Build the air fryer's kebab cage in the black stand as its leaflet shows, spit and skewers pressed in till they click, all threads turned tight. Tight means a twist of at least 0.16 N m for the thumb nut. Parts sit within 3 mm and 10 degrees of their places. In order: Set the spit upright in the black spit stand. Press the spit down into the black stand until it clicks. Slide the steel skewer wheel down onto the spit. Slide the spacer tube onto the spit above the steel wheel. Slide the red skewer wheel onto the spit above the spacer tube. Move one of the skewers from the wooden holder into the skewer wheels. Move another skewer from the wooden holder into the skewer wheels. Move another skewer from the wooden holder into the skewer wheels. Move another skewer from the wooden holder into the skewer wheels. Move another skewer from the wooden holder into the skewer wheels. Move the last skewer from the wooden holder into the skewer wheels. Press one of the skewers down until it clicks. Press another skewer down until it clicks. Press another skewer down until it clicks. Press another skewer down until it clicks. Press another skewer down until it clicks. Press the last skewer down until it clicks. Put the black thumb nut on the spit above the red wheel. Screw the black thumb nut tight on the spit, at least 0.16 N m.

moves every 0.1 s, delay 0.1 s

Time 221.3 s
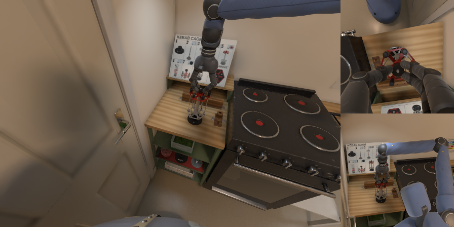C547 R541603395499600500421499561019t500477675i515517677m485520678e627498332

R499498500501547499500t500512495i500490496m500489496e502508503
R499499500500548499500t500504499i500497499m500497499
R499499499500546499500t500499500i500501500m500501500e501509504
R499499499500530500500t500498500i500503500m500502500
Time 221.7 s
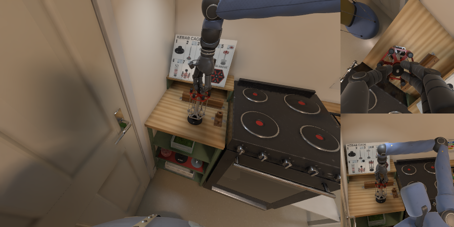C547 R541603395500600500479500598020t500477676i515517677m485520678e627500333

R499499499500510500500t500497500i500504500m500503500
R500499499500485500500t500497500m500503500
R500499500500464500500t500498500i500503500e498493498
R500498500500454500500t500501500i500502500
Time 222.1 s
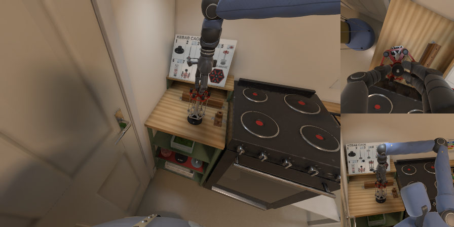C547 R540603395500600500496500600027t500473676i515520677m485524678e627501333

R499498500500452500500
R499499500500452500500t500501500i500504500m500502500e497492497
R499499500500452500500
R499498500500452500500t500499500e497490497
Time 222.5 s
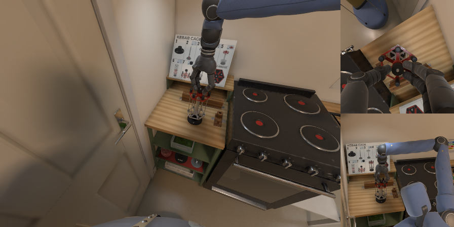C547 R541603395500600500433500574028t500474676i515523677m485525678e626496331

R499499499500451500500
R499498500500450501500i500501501e496490497
R499499500500450501500
R499498500500450500500t500499501
